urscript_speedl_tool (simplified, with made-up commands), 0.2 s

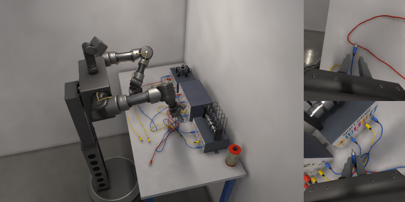R 161 1280 1191, 43 89 -16, -36 0 -93, 13. L -191 1351 1557, -3 89 45, 100 0 8, 26. Base. Camera 1413, -3 67 74, 100 4 0

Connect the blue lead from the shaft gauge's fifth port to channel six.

right: speedl(in_tool([-0.034, -0.141, -0.024, 0.32, -0.04, -0.61]), a=5)
right: rq_move(255)
left: speedl(in_tool([0.000, 0.000, 0.000, 0.00, 0.00, 0.00]), a=5)
left: rq_move(195)
set_base([0.000, 0.000, 0.00])
